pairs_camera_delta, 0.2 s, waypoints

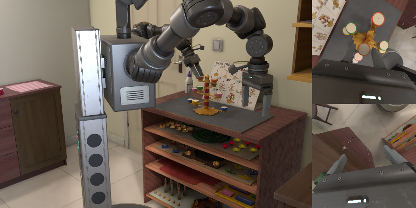R 334 12 1144, 2 96 29, -30 -27 91, 110. L 247 -161 1920, 45 89 1, -50 26 -82, 47. Base. Camera 619, -2 -96 -29

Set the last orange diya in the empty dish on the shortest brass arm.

R: position x=+0 y=+0 z=+0 | L: position x=-18 y=-21 z=-1 rotation rx=+0.1 ry=-0.1 rz=+0.0 | base forward=+0 left=+0 turn_left=+0.0
